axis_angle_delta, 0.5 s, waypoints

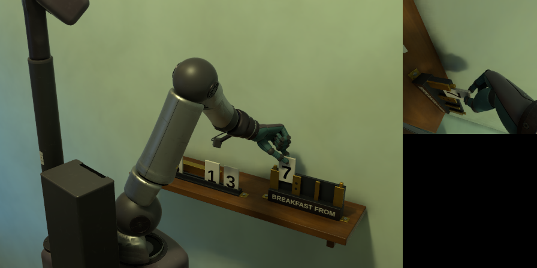R 580 -51 148, 22 -72 -66, 97 26 4, 0, tips 15 38 124, 16 54 125, 6 45 63, -10 42 56, -22 41 51. Camera -673 -927 935, 65 63 -43, 70 -71 0

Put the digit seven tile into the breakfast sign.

position: 0.1 0.0 -1.5; gripper: 0.0; thumb: 0.0 0.8 -0.3; index: 0.1 -0.8 -0.3; middle: 0.0 0.0 0.0; ring: 0.0 0.0 0.0; little: 0.1 -0.1 0.1
